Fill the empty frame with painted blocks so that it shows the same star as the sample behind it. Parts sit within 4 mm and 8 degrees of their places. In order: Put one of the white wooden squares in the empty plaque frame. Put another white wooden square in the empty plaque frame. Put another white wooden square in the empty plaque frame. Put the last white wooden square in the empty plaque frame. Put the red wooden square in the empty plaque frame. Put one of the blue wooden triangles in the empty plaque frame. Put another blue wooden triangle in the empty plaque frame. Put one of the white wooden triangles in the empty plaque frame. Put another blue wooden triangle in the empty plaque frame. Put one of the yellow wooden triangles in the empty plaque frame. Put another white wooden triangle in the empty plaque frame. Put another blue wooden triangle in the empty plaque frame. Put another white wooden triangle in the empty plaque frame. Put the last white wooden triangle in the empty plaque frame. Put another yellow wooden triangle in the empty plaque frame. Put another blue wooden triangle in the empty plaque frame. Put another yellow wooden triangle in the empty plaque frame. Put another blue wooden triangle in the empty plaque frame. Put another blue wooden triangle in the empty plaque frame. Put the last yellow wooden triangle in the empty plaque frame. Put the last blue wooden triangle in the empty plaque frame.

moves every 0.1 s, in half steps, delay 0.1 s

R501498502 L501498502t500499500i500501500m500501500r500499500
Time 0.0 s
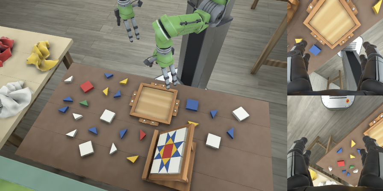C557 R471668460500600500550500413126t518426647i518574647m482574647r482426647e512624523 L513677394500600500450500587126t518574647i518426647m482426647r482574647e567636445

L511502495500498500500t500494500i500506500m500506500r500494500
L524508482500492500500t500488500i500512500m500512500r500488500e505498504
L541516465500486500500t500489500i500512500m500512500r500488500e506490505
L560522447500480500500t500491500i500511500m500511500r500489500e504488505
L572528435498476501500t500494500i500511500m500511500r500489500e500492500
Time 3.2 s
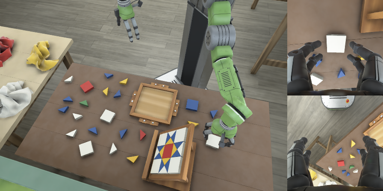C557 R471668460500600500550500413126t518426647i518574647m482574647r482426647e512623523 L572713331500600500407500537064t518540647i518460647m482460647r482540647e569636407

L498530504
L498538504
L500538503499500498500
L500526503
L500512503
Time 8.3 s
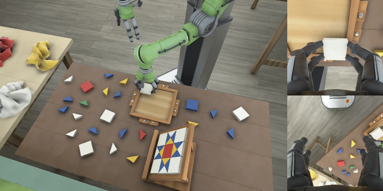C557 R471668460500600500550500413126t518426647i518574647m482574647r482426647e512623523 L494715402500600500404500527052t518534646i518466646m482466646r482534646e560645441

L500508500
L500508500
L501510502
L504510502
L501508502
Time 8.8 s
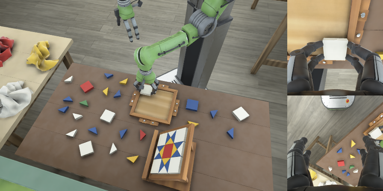C557 R471668460500600500550500413126t518426647i518574647m482574647r482426647e512623523 L494719402500600500404500527052t518534646i518466646m482466646r482534646e560646441

L500502503
L497500507
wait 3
Lt500495499i500508499m500508499r500492499
L501500502t500499500i500501500m500501500r500499500
Lt500501500i500499500m500499500r500501500
Lt500502500i500499500m500499500r500502500
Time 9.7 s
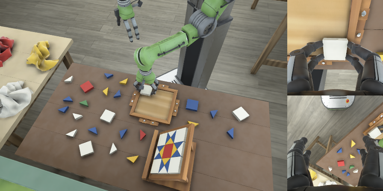C557 R471668460500600500550500413126t518426647i518574647m482574647r482426647e512623523 L494720402500600500404500527054t518534646i518465646m482465646r482535646e560646441

Lt500502500i500498500m500498500r500502500
L501496502t500503500i500497500m500497500r500503500
L506482498t500503500i500496500m500496500r500503500
L514468492500496500500t500503500i500497500m500497500r500503500
L539466472500490500500
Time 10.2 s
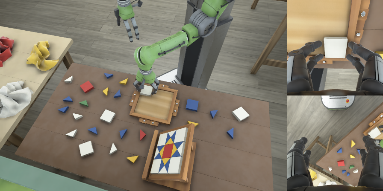C557 R471668460500600500550500413126t518426647i518574647m482574647r482426647e512623523 L494717402500600500404500527062t518539646i518461646m482461646r482538646e560646441

L564472451500486500500
L581480441499484498500r500501500
L587486437499482498500
L591494439499482498500
L593498440499482498500
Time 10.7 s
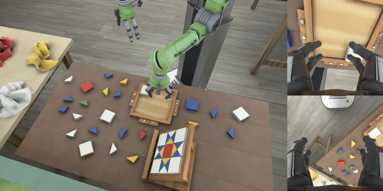C557 R471668460500600500550500413126t518426647i518574647m482574647r482426647e512623523 L513712388499600500401499513064t518540646i518460646m482460646r482540646e565644444

L596502445499482498500
L598504448499480498500
L603504455499480498500
L606504462499480498500
L608504468498482497500
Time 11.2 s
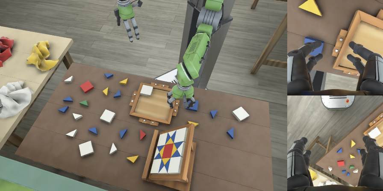C557 R471668460500600500550500413126t518426647i518574647m482574647r482426647e512623523 L538712374499600500400499496064t518540646i518460646m482460646r482540646e567644445

L610502474498482497500
L611498479500480497500
L611496483500480497500
L612494488499480498500
L613494492499480498500
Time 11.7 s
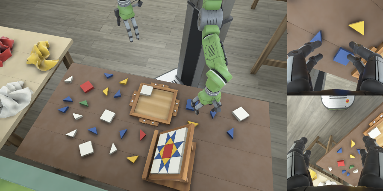C557 R471668460500600500550500413126t518426647i518574647m482574647r482426647e512623523 L567712368499600500402499478064t518540646i518460646m482460646r482540646e567644445

L612494495500480497500
L612494498500480497500
L612494498500480497500
L610494499500482497500
L599498500500484497500
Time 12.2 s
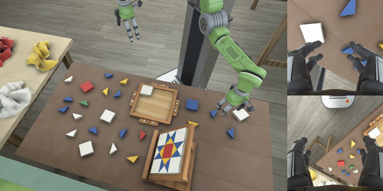C557 R471668460500600500550500413126t518426647i518574647m482574647r482426647e512623523 L596711366499600500408499461064t518540646i518460646m482460646r482540646e570643439

L584504500500486497500
L558510502500490497500
L534514503499494498500
L514508502499496498500
hold
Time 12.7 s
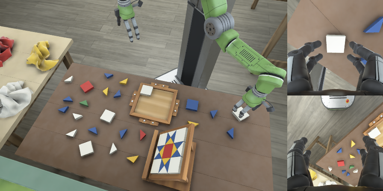C557 R471668460500600500550500413126t518426647i518574647m482574647r482426647e512623523 L613713366499600500412499452064t518540646i518460646m482460646r482540646e575643433

L498498501
hold
hold
hold
L497514502
L495530504
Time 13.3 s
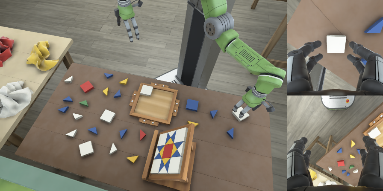C557 R471668460500600500550500413126t518426647i518574647m482574647r482426647e512623523 L613713366500600500413500452064t518540646i518460646m482460646r482540646e575643433

L495538504
L498538504
L500528503
L501512502
L500504503
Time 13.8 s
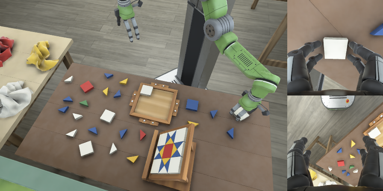C557 R471668460500600500550500413126t518426647i518574647m482574647r482426647e512623523 L612722366500600500413500452064t518540646i518460646m482460646r482540646e575645432

hold
hold
hold
Lt500495500i500505500m500505500r500495500
L501498502
Lt500495500m500505500r500495500
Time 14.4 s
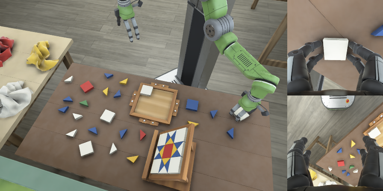C557 R471668460500600500550500413126t518426647i518574647m482574647r482426647e512623523 L612723366500600500413500452060t518538646i518462646m482462646r482538646e575645432

Lt500499500i500501500m500501500r500499500
Lt500495499i500508499m500508499r500492499
Lt500490499i500515498m500514498r500486498
Lt500488498i500518497m500518497r500482497
hold
Li500516497m500516497r500484497
Lt500490498i500515497m500515497r500485497
Li500514497m500514497r500486497
Lt500491498i500513497m500513497
hold
L498488501
L496472501
L478460496500502500500
